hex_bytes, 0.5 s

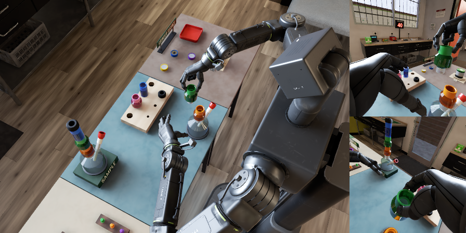R 61 943 702, -8 89 -44, -99 -1 16, 29, tips 13 18 104, 20 60 105, 6 61 105, -8 36 47, -18 35 43. L 5 995 567, 39 64 66, 69 26 -67, 81, tips 13 10 103, 18 -89 104, 3 -90 105, -11 -90 102, -24 -88 86. Base. Camera 1257, 0 85 52, 100 0 0

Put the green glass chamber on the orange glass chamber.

74E6AD97A8A68106E8D0E7F97BE8217FD82280B7FC82180C800800800800800800800800800800800800000800800800800800800800800800800800800800800800800800800
